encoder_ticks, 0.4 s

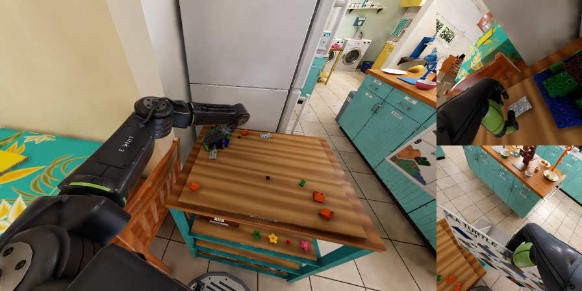R joints 134 52 -87 46 -104 113 -128, 478 -503 1289, 7 41 -91, 54 -78 -32, 0, tips 14 40 125, 18 53 126, 4 53 125, -13 51 121, -27 51 109. L joints 95 22 -111 65 85 -107 150, 550 255 891, 0 -1 -100, 36 -93 1, 15, tips 17 -26 106, 17 -69 108, 6 -43 74, -10 -40 66, -22 -39 59. Torso joints 384. Base. Head 24 41. Camera 101 31 1360, 69 30 -66, 40 -92 0
3570,2639,1063,2573,869,3328,592,0,14,40,125,18,53,126,4,53,125,-13,51,121,-27,51,109,3131,2302,782,2786,3019,835,3760,15,17,-26,106,17,-69,108,6,-43,74,-10,-40,66,-22,-39,59,384,0,0,2048,2316,2518

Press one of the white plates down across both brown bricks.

3571,2638,1063,2570,869,3329,590,0,18,60,117,19,38,120,4,50,124,-13,49,121,-27,51,109,3106,2289,776,2757,3002,853,3754,15,17,-25,106,17,-69,108,6,-44,74,-10,-41,66,-21,-39,59,384,0,0,2048,2315,2518
